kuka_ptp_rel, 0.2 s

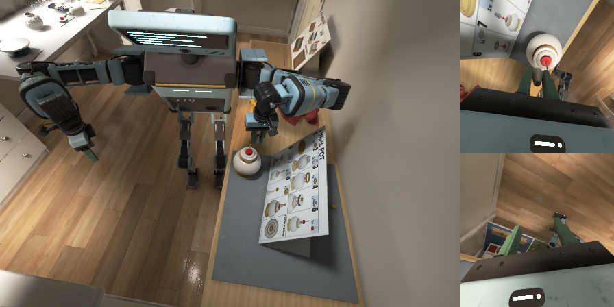R joints 140 75 -93 123 -79 99 -71, 411 -362 188, 1 0 -100, -87 -49 0, 66. L joints 134 64 -79 134 110 -102 77, 358 259 216, -1 0 -100, 5 -100 0, 21. Torso joints 327. Base. Camera 893 116 853, -59 5 -81, 1 100 5

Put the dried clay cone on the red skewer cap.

R: PTP_REL {A1 -0.03, A2 -0.02, A3 -0.01, A4 -0.05, A5 -0.02, A6 -0.01, A7 -0.03}
L: PTP_REL {A1 -0.10, A2 -2.94, A3 -0.02, A4 0.11, A5 0.11, A6 0.46, A7 2.27}
L: GRIP(16.9)
